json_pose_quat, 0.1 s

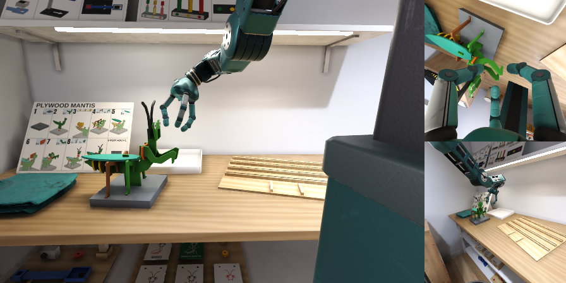R 540 171 967, -31 30 -90, -42 -89 -15, 50, tips 0 -33 153, 29 17 152, -29 17 152. Base. Camera -142 180 1073, 95 -18 -24, -19 -98 0
{"arm": {"position": [0.540, 0.171, 0.967], "rotation": [0.118, -0.955, 0.198, 0.186], "gripper": 0.050, "thumb": [0.000, -0.033, 0.153], "index": [0.029, 0.017, 0.152], "middle": [-0.029, 0.017, 0.152]}, "base": [0.000, 0.000, 0.000]}

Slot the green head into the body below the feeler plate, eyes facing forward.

{"arm": {"position": [0.552, 0.157, 0.954], "rotation": [0.128, -0.954, 0.204, 0.177]}}
